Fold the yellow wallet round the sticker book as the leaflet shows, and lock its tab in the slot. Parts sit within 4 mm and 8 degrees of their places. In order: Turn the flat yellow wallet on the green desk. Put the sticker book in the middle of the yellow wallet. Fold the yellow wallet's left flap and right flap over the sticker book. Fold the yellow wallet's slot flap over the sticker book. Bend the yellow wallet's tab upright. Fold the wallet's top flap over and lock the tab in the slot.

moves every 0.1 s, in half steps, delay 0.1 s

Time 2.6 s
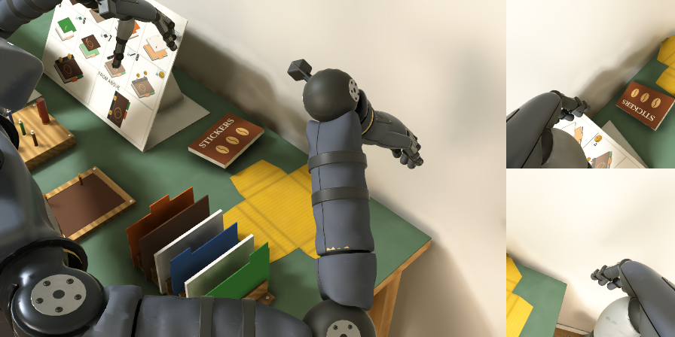C544 R546696449500600500586500551096t515488623i521606624m504606625r487607622l472604602e525688366 L448699534500600500414500449096t515512623i521394624m504394625r487393622l472396602e363695543

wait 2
R497502503503500503500
R492504509508500506500e500500500
R486506517513502510500e500498497
R479506522517502514500e500498490
R473506527521502519500e500498490
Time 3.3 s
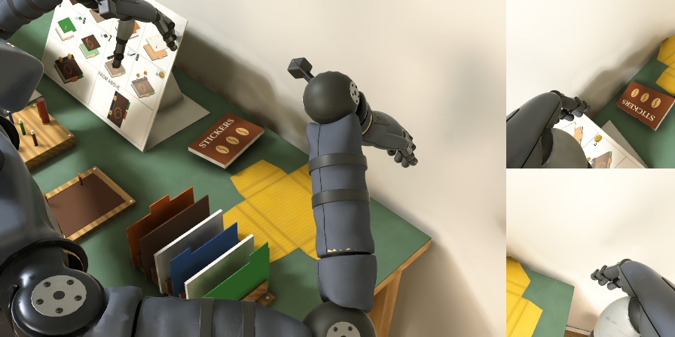C544 R544697452494600507586501550096t515488623i521606624m504606625r487607622l472604602e525688365 L448700534500600500414500449096t515512623i521394624m504394625r487393622l472396602e363695543

R466506531524504527500e500500490
R458506537530506533500e500502490
R451502541533510540500e499500483
R445498540535512549500e499500486
R441492538536514556500e498502478
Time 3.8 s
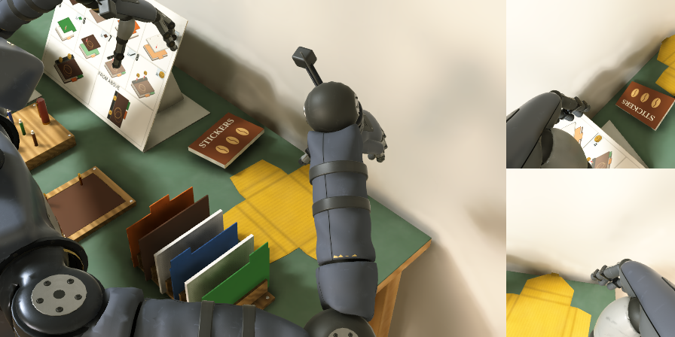C544 R532697462468589533587515547096t515488623i521606624m504606625r487607622l472604602e525688362 L448700534500600500414500449096t515512623i521394624m504394625r487393622l472396602e363695543

R438484538536518566500e498502478
R440474537535522574500e498502478
R444466533533524584500e497502474
R452456527531528594500e497502477
R464446522528532604500e496502473
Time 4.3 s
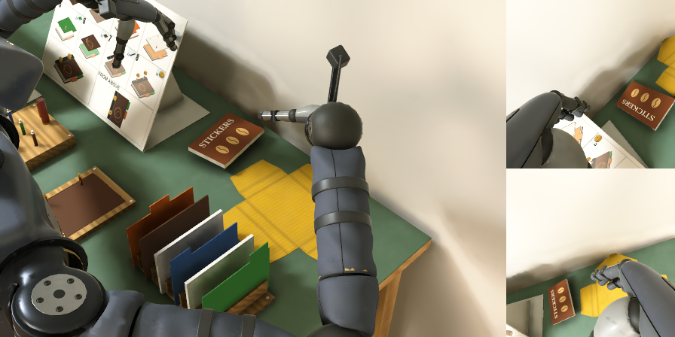C544 R515689473433537564572556542096t515488623i521606624m504606625r487607622l472604602e524688357 L448700534500600500414500449096t515512623i521394624m504394625r487393622l472396602e363695543

R480442517526534611500e495502475
R499440511521534617500e495500468
R521446506518534625500e494502471
R544452500514536631500e493502469
R563466492512538635500e492502468
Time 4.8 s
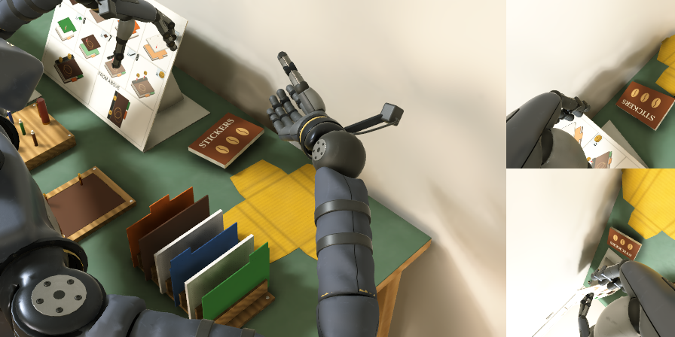C544 R515671478463458583500589545096t515488623i521606624m504606625r487607622l472604602e523688350 L448700534500600500414500449096t515512623i521394624m504394625r487393622l472396602e363695543

R578484485513538639500e491504471
R592504479513538642500
R596516475516538642500
R591526472521538638500
R584542467524540636500
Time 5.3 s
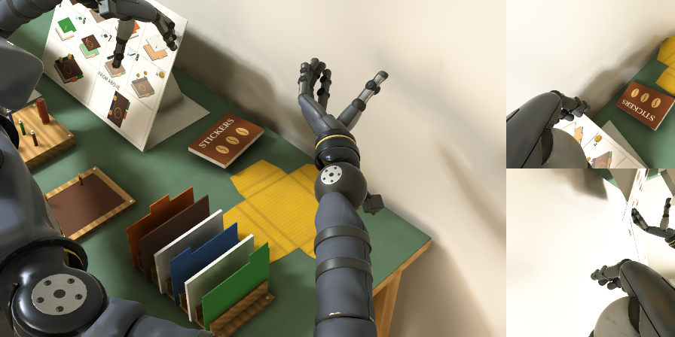C544 R542670472557462573432529568096t515488623i521606624m504606625r487607622l472604602e521688343 L448700534500600500414500449096t515512623i521394624m504394625r487393622l472396602e363695543

R576562461524542633500
R564580455523544629500e495504488
R549594449522546622500e495500488
R535600445520550613500e495502488
R520598445516552601500e497502490
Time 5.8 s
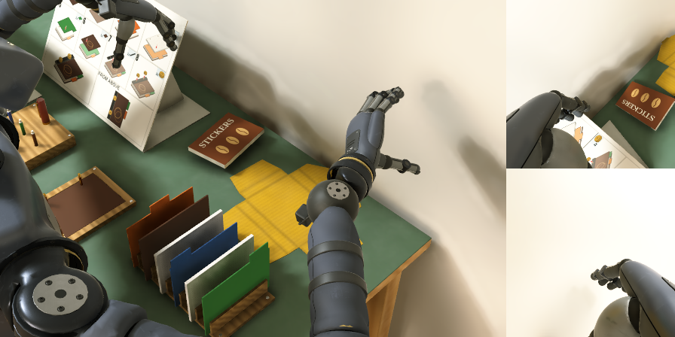C544 R560693460581541542482450585096t515488623i521606624m504606625r487607622l472604602e519689339 L448700534500600500414500449096t515512623i521394624m504394625r487393622l472396602e363695543

R505588447512550586500e498502494
R494580448507550575500e499502496
R485576447503548567500e499506498
R479570450501546561500e500502500
R473562452498542554500
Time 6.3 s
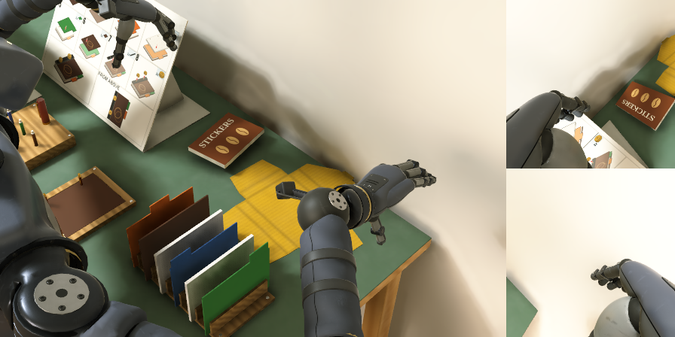C544 R558718444545588517557457571096t515488623i521606624m504606625r487607622l472604602e519690338 L448700534500600500414500449096t515512623i521394624m504394625r487393622l472396602e363695543

R469552456496538545500
R469546459493534539500
R470538463494530534500
R472530469494526528500
R477524472494520521500
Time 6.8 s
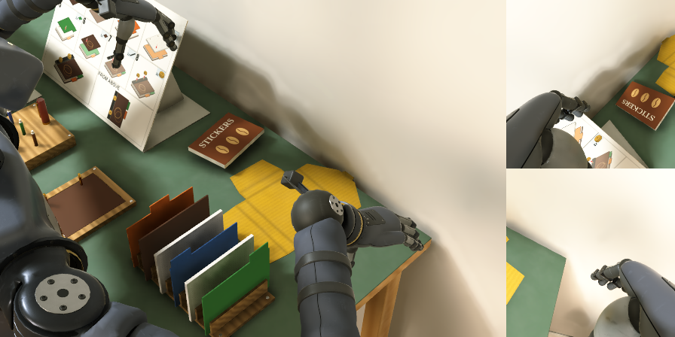C544 R549731433512599505587487547096t515488623i521606624m504606625r487607622l472604602e518692337 L448700534500600500414500449096t515512623i521394624m504394625r487393622l472396602e363695543

R481516480494514515500
R486510486496510511500
R492506494498506507500
hold
hold
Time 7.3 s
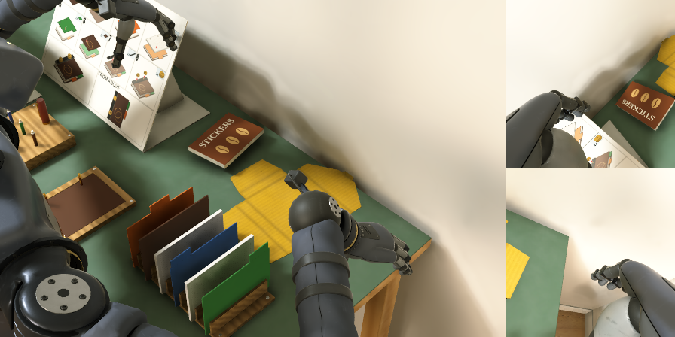C544 R544735428501600501593499538096t515488623i521606624m504606625r487607622l472604602e518692337 L448700534500600500414500449096t515512623i521394624m504394625r487393622l472396602e363695543

hold
B500500505
B500500519
B500500538
R498498504 L497500502 B500500554
L495500504 B500500562
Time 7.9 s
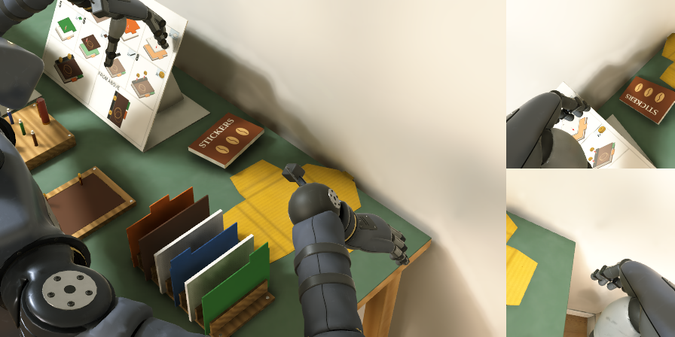C544 R544735436501600501590499543096t515488623i521606624m504606625r487607622l472604602e522692344 L441699536499600500417500445096t515512623i521394624m504394625r487393622l472396602e356695541

L496500501 B500500563
R500500500 B500500557
B500500544
B500500526
R503500497 L504500498
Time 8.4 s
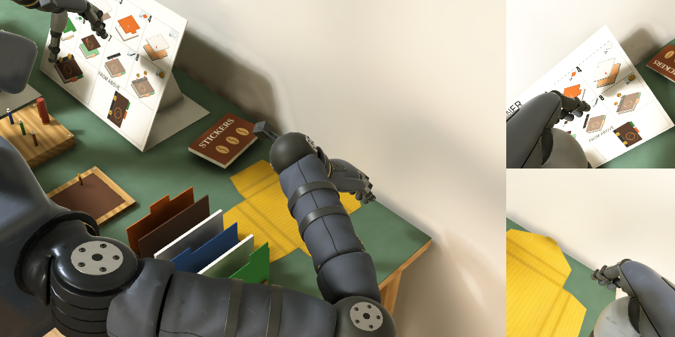C544 R534735466501600501579499561096t515488623i521606624m504606625r487607622l472604602e533692372 L412700543500600500430500428096t515512623i521394624m504394625r487393622l472396602e328695529

R504500494
L504498498
hold
hold
hold
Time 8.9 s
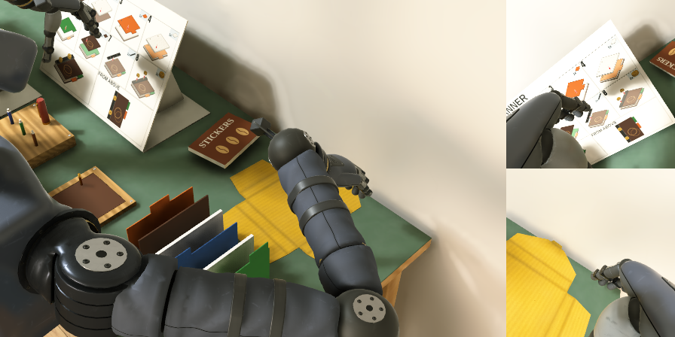C544 R533735468501600501578499562096t515488623i521606624m504606625r487607622l472604602e533692373 L411699543500600500431500427096t515512623i521394624m504394625r487393622l472396602e327695528

L500500500
hold
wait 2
L500500500
L506502498500502500500
L517506493499504498500e509506505
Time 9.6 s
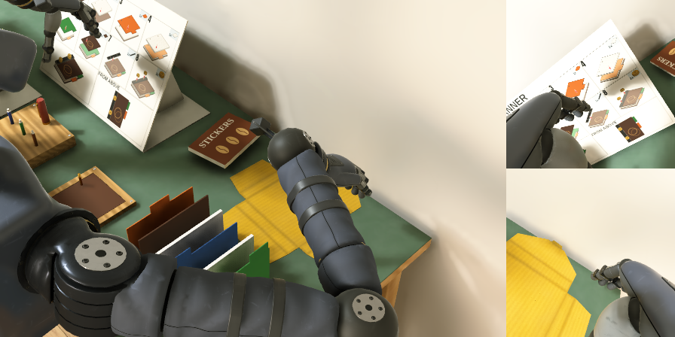C544 R533735468501600501578499562096t515488623i521606624m504606625r487607622l472604602e533692373 L411700543500600500431500427096t515512623i521394624m504394625r487393622l472396602e327695528

L528512490498508496500e511504506
L541518484498512496500e517506510
L554522479498518494500e530510513
L565526470499520494500e533512516
L574528459499524494500e541510519
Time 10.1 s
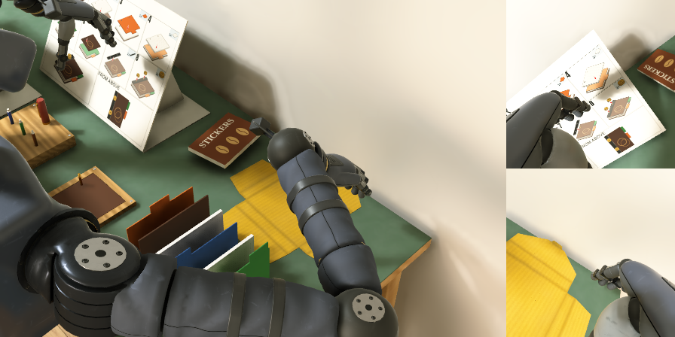C544 R533735468501600501578499562096t515488623i521606624m504606625r487607622l472604602e533692373 L420703540502600498425501434096t515512623i521394624m504394625r487393622l472396602e331697530

L579530451499528494500e546506520
L582530443499530494500e548504521
L582532434499530494500e553498521
L579532426499532494500e556496519
L572532421502534495500e555490517
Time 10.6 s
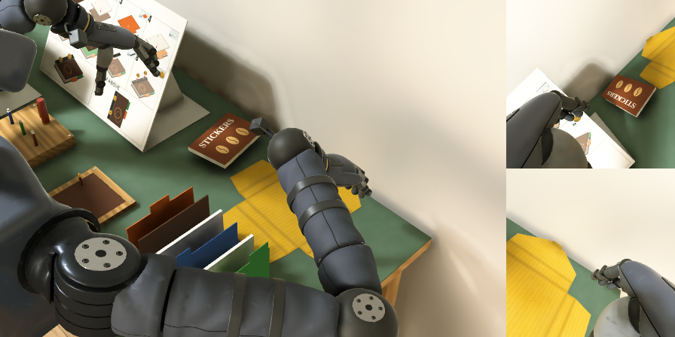C544 R533735468501600501578499562096t515488623i521606624m504606625r487607622l472604602e533692373 L441712526507600497411505455096t515512623i521394624m504394625r487393622l472396602e345698536

L565534418503534497500e557486517
L555534420503534497500e554482514
L545534424504532498500e553480512
L535532430504528500500e548478510
L525530437504526500500e542478506
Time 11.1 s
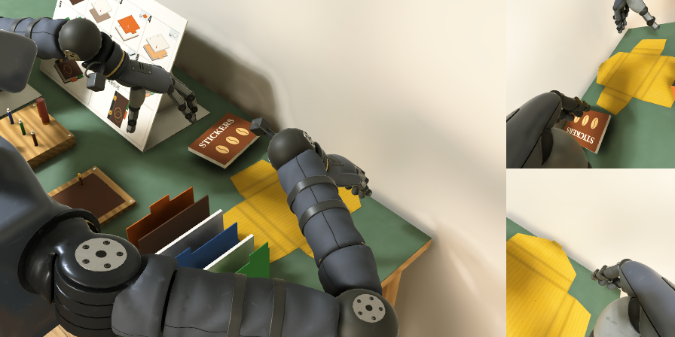C544 R533735468501600501578499562096t515488623i521606624m504606625r487607622l472604602e533692373 L457721505508600497401507485096t515512623i521394624m504394625r487393622l472396602e360694540

L516528447504522500500e531476506
L508526459503518501500e527482501
L507518471503514501500e522486501
L505510481503508501500e516490502
L500506491e507496501
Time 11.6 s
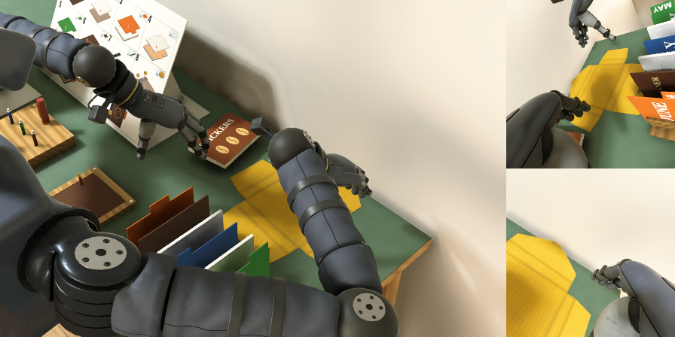C544 R533735468501600501578499562096t515488623i521606624m504606625r487607622l472604602e533692373 L462728492506600500400506504096t515512623i521394624m504394625r487393622l472396602e369689541

hold
hold
hold
hold
R500534500t500503501i500499500m500499500r500499500l500499501
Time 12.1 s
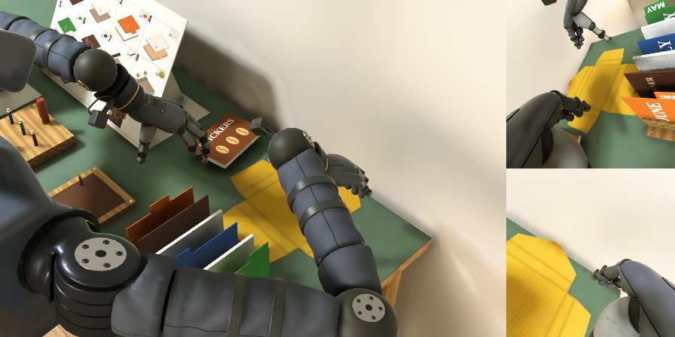C544 R533735468501600501578499562096t515488623i521606624m504606625r487607622l472604602e533692373 L462728491506600500400506505096t515512623i521394624m504394625r487393622l472396602e370688541

R498568501t500507502i500496501m500498500
R498580501t500503501i500498501r500499500
R498572501t500499500i500501500m500499500
R498554501
R500538500
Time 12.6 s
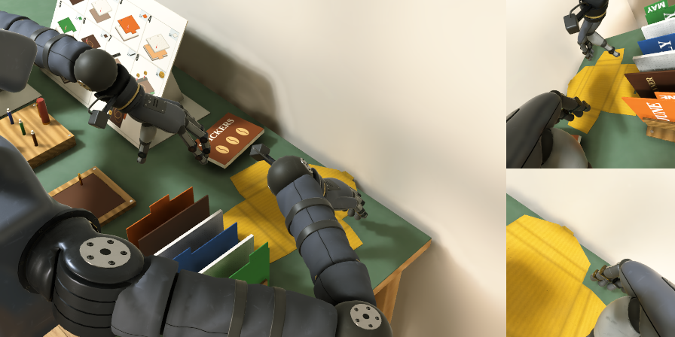C544 R533751468501600500578499562096t515491624i521604625m504605625r487606622l472603603e532698373 L462728491506600500400506505096t515512623i521394624m504394625r487393622l472396602e370688541

R500524500
R500518500
R500516500
R500514500
R499512498
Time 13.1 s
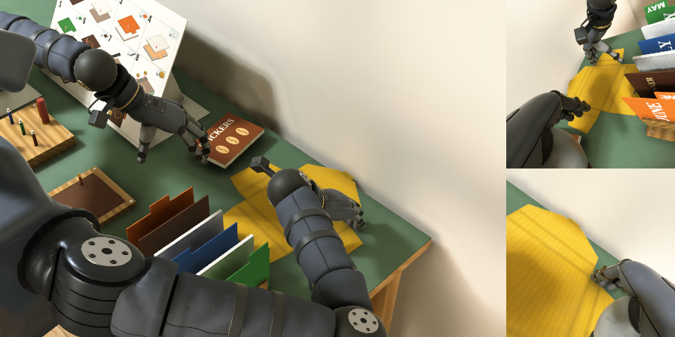C544 R533757468501600501578498562096t515489623i521605625m504604625r487606622l472603603e531702373 L462728491506600500400506505096t515512623i521394624m504394625r487393622l472396602e370688541

hold
hold
R499506498m500501501e502494499
R500502500
R500502504499494503500
R501502508498488501500
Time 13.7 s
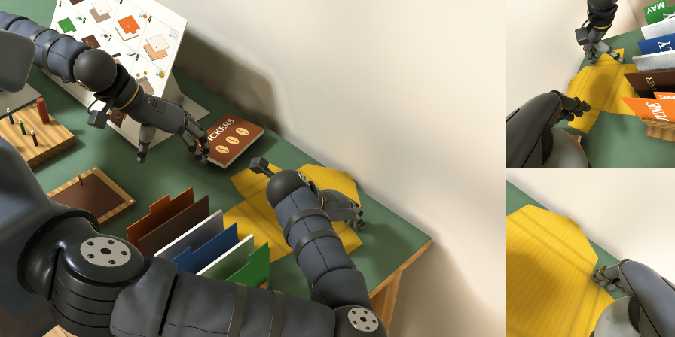C544 R533756468501600501578498562096t515489623i521605625m504605625r487606622l472603603e531701373 L462728491506600500400506505096t515512623i521394624m504394625r487393622l472396602e370688541

R501504513498482501500m501501500
R502504519499476503500
R504502524499472503500
R506502530500470500500m502499500
R505502533500470500500
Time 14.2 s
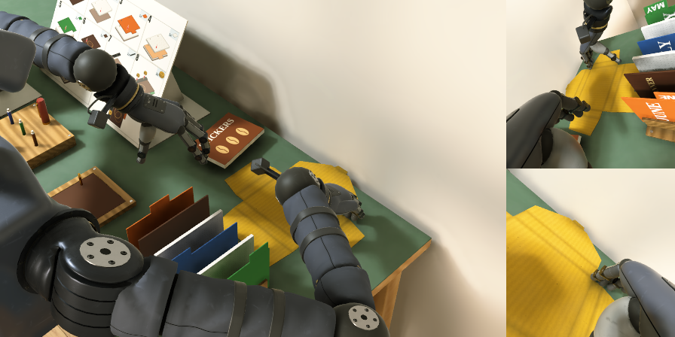C544 R534756472501600501566499575096t515489623i521605625m503606625r488606622l472603603e531700373 L462728491506600500400506505096t515512623i521394624m504394625r487393622l472396602e370688541

R504502533501470502500
R502502534501470502500
R501502532500468500500
R499502533500468500500
R498502531500470500500t501502500e503490527
